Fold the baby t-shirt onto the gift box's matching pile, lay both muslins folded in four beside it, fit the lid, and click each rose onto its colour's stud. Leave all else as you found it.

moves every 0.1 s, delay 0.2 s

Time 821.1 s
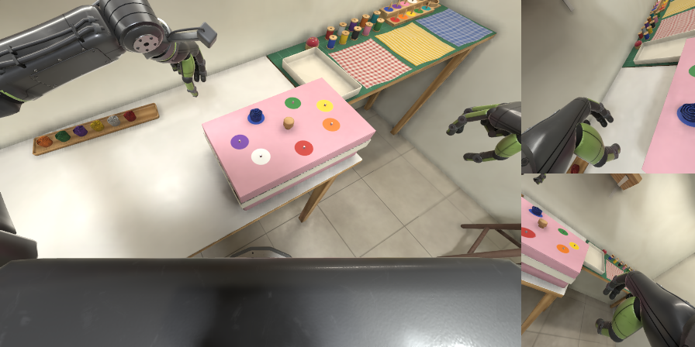C562 R604586314499597526474475593043t515518624i524576625m506576625r490540566l479539559e625566208 L458589364502600502492502400038t515480624i524426626m506427625r490460566l478461560e390551297 E500562

L449512512500489500500
L451515511500489500500
L452516511500489500500
L453517511500489500500e493503490
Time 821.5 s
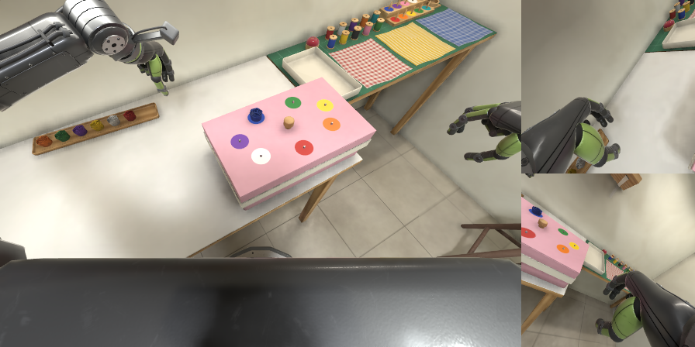C562 R604585314499597526474475593043t515518624i524576625m506576625r490540566l479539559e625566209 L435593369501600501509501400038t515480624i524426626m506427625r490460566l478461560e382552289 E500562

L454518511500490500500e494502491
L458519510501492500500e496503494
L460519509500493501500
L463518509500493501500
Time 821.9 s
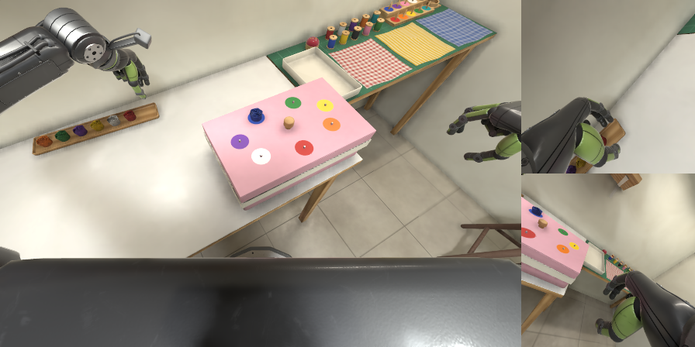C562 R604585314499597526474475593043t515518624i524576625m506576625r490540566l479539559e625566209 L415601375501600501524501403038t515480624i524426626m506427625r490460566l478461560e379553284 E500562

L467518508501493500500
L470518507501493500500
L474517505500493500500
L480514505500495500500
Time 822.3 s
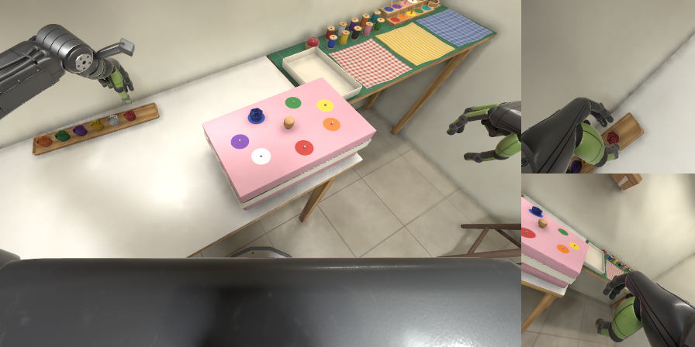C562 R604585314499597526474475593043t515518624i524576625m506576625r490540566l479539559e625566209 L401608378501600501533501406038t515480624i524426626m506427625r490460566l478461560e379556283 E500562

L483513504501497501500
L488511502
L492510501500499500500
L495508501500499500500
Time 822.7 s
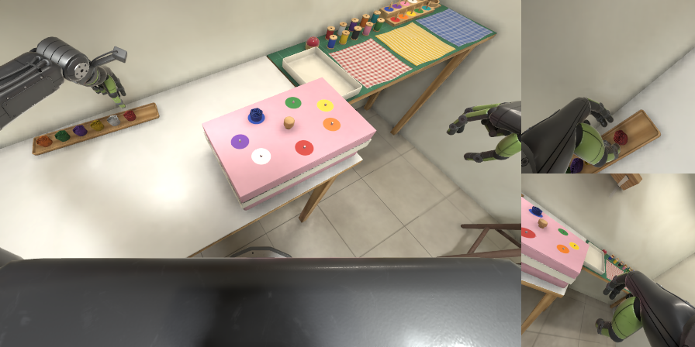C562 R604585314499597526474475593043t515518624i524576625m506576625r490540566l479539559e625566208 L390617381501600501541501409038t515480624i524426626m506427625r490460566l478461560e380558284 E500562

L496506501
L498505500
L498504499500499500500
L499503499
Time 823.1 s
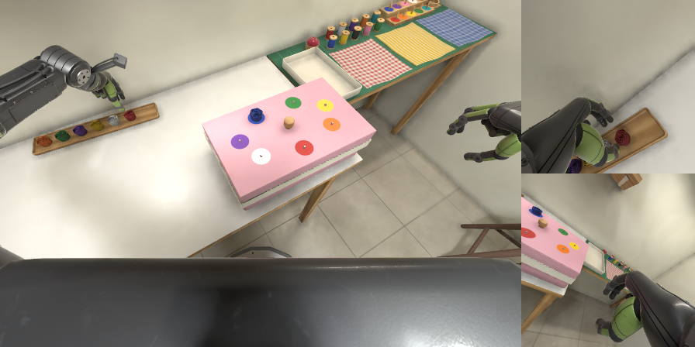C562 R604585314499597526474475593043t515518624i524576625m506576625r490540566l479539559e625566209 L387621382500600501542501409038t515480624i524426626m506427625r490460566l478461560e380560284 E500562

L499503500
L499502500
L499501499
L500500499
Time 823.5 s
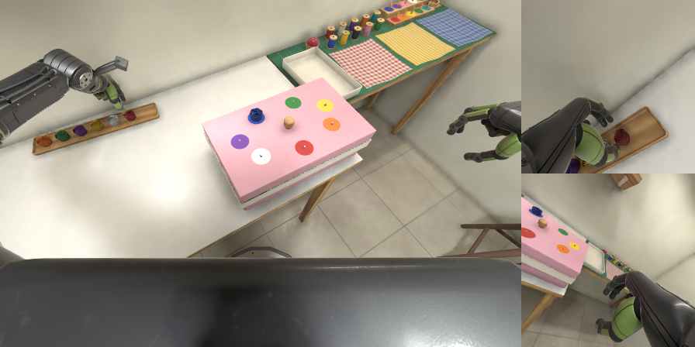C562 R604585314499597526474475593043t515518624i524576625m506576625r490540566l479539559e625566209 L387622382500600501543501410038t515480624i524426626m506427625r490460566l478461560e381561285 E500562

hold
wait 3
L501499500
hold
hold
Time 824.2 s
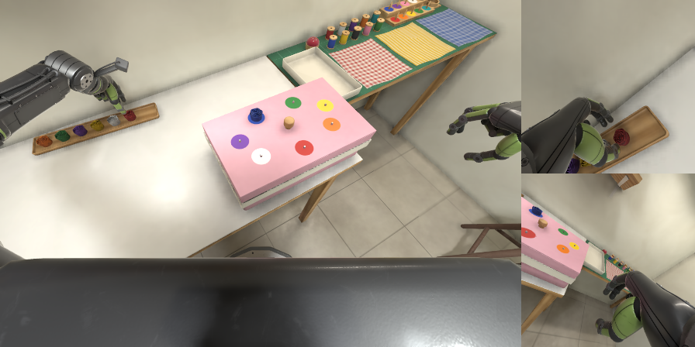C562 R604585314499597526474475593043t515518624i524576625m506576625r490540566l479539559e625566209 L387623382500600501543501410038t515480624i524426626m506427625r490460566l478461560e381561285 E500562

hold
L500503500t500498500i500502500m500502500
L501508500t501492499i499505499m500504499r500500499l501500498
L501512500t500497500i500502500m500502500r501500500l501500500
L500513500t500501500i500499500m500499500r500500501
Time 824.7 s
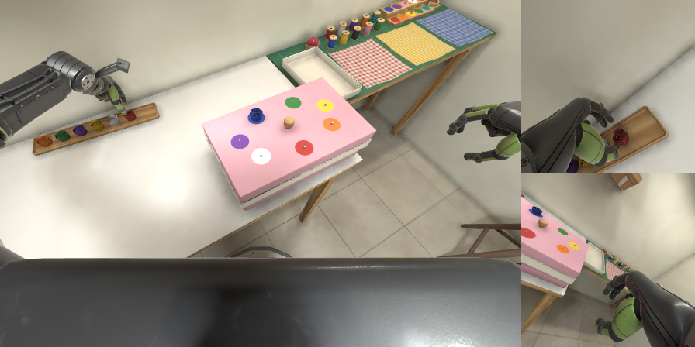C562 R604585314499597526474475593043t515518624i524576625m506576625r490540566l479539559e625566209 L387624382500600501543501410036t515479624i524427626m506428625r490460566l478461560e381561285 E500562

L500513499r500500501l500500501
L500512499
L500510500
L500508499
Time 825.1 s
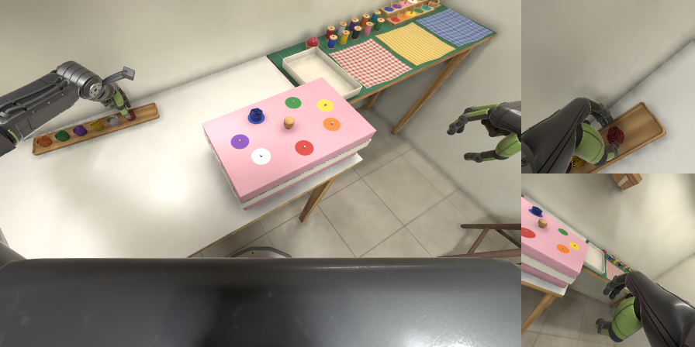C562 R604585314499597526474475593043t515518624i524576625m506576625r490540566l479539559e625566208 L387630382501600501543501410035t515478624i524428625m506428625r490460566l479461560e382564286 E500562

hold
L500500500
hold
hold
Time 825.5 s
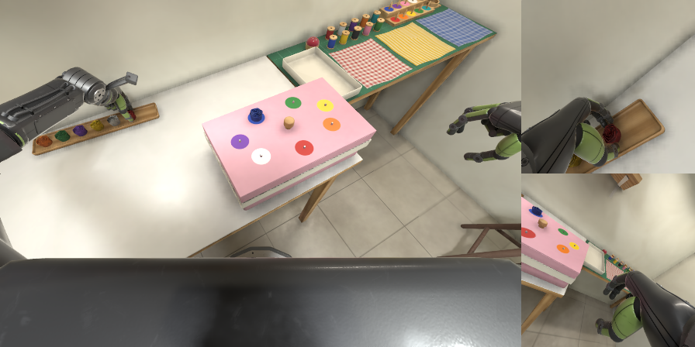C562 R604585314499597526474475593043t515518624i524576625m506576625r490540566l479539559e625566208 L387633382501600501543501410035t515478624i524428625m506428625r490460566l479461560e383565286 E500562

Lt500496500i500505500m500505500
L500499499
Lt500496500i500505500m500505500
Lt500501500i500505500m500499500
Lt500493499i500503499m500504499l500500499
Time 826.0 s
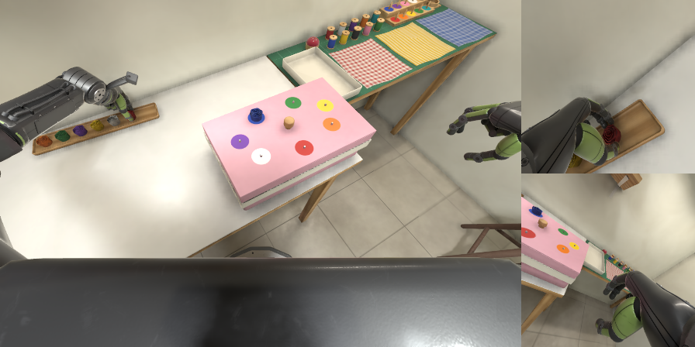C562 R604585314499597526474475593043t515518624i524576625m506576625r490540566l479539559e625566209 L387633383501600501543501410031t515477624i524432625m506431626r490460566l479461560e383565286 E500562

Lt502479494i499508497m500510496r500500497l500500498
Lt503468489i498513495m500515494l501500497
Lt502476493i498510497m500512496r500500497
Lt502477493i498511497r500500497l501499497
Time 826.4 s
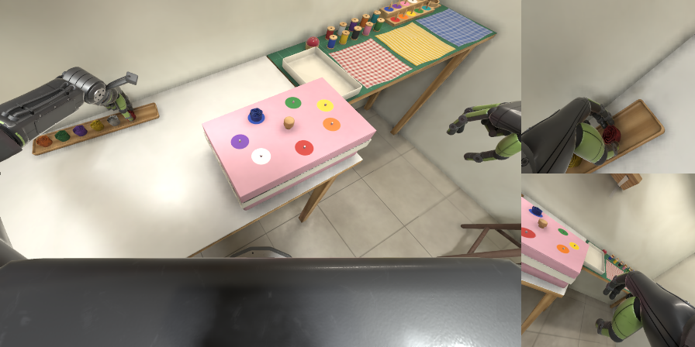C562 R604585314499597526474475593043t515518624i524576625m506576625r490540566l479539559e625566209 L387633382501600501543501410027t515475624i524434625m506432625r490460564l478461558e383565286 E500562

Lr500500497
Lm499512495r500500497l500500498
Lr500500497l500500498
hold
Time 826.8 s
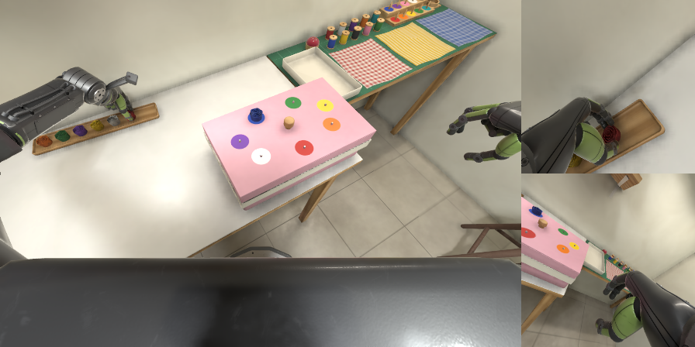C562 R604585314499597526474475593043t515518624i524576625m506576625r490540566l479539559e625566209 L387633382501600501543501410027t515474624i524434625m506432625r490460561l479460555e383565286 E500562

Lm500512496r500499497l500499498
hold
hold
Lr499499499l500499499
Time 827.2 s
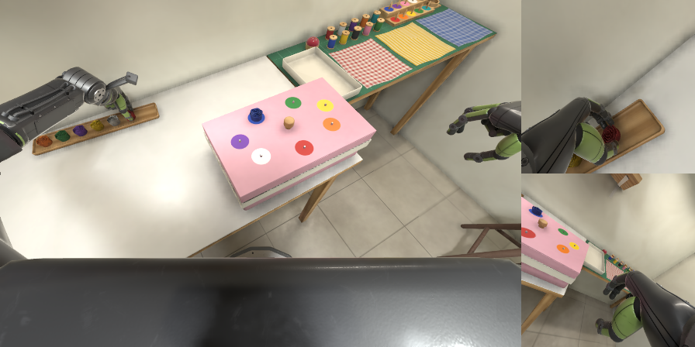C562 R604585314499597526474475593043t515518624i524576625m506576625r490540566l479539559e625566209 L387633382501600501543501410026t515474624i524434625m505432625r490459558l479460552e383565286 E500562

L499498500
L499497500
L499496500r500498499e499494500
Le499494500
L499496500
